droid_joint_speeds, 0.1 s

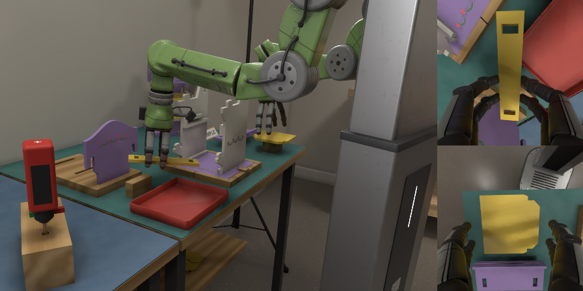R joints 4 -19 40 76 127 133 19, 390 -234 866, -15 -5 -99, -29 96 0, 126, tips 18 -74 147, 18 74 147, -18 74 147, -18 -74 147. L joints 17 -31 32 97 144 111 95, 357 281 859, 11 4 -99, -85 53 -7, 31, tips 18 22 146, 18 -24 146, -18 -23 146, -18 23 146. Torso joints 828. Base. Camera -410 803 1179, 69 -67 -29, -69 -73 5

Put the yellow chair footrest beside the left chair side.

[0.00, 0.00, 0.00, 0.00, 0.00, 0.00, 0.00, 0.00, 0.000, 0.000, 0.000, 0.000, 0.000, 0.000, 0.000, 0.000, 0.000, 0.000, 0.000, 0.000, -0.21, -0.04, 0.07, -0.01, -0.03, 0.08, -0.50, 0.88, 0.000, 0.000, 0.000, 0.000, 0.000, 0.000, 0.000, 0.000, 0.000, 0.000, 0.000, 0.000, 0.000, 0.000, 0.000, 0.00]
